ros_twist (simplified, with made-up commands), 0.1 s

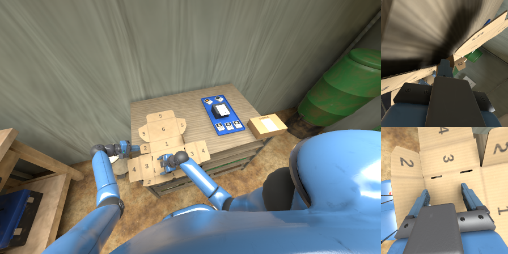R 443 66 825, 29 56 -78, 94 -2 34, 80. L 578 167 878, 17 -82 -55, 41 -45 79, 0. Base. Head -17 52. Camera 101 -22 1606, 59 -18 -79, -29 -96 0

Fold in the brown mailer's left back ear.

right_twist: {linear: {x: 0.009, y: -0.002, z: -0.004}, angular: {x: 0.03, y: 0.43, z: 0.00}}
right_gripper: {position: 0.080}
left_twist: {linear: {x: 0.009, y: -0.076, z: 0.008}, angular: {x: 0.00, y: 0.00, z: 0.00}}
left_gripper: {position: 0.000}
cmd_vel: {linear: {x: 0.000, y: 0.000}, angular: {z: 0.00}}
head: {pan: 0.00, tilt: 0.00}
